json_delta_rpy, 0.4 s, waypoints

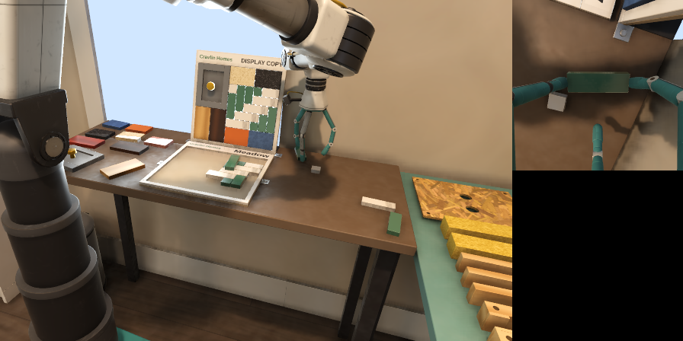R 645 -366 36, 2 -3 -100, 99 -15 2, 89, tips 0 -52 200, 45 28 200, -40 23 200. Base. Camera -345 -524 477, 84 28 -47, 34 -94 5

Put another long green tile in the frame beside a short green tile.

{"arm": {"position": {"x": -151.1, "y": 56.4, "z": 7.2}, "rotation": {"roll": -0.2, "pitch": 0.3, "yaw": -9.6}, "grip": 0.42, "thumb": {"thumb_x": 0.0, "thumb_y": 5.1, "thumb_z": -0.1}, "index": {"index_x": -4.9, "index_y": -6.7, "index_z": -0.2}, "middle": {"middle_x": 0.3, "middle_y": 0.4, "middle_z": 0.0}}}
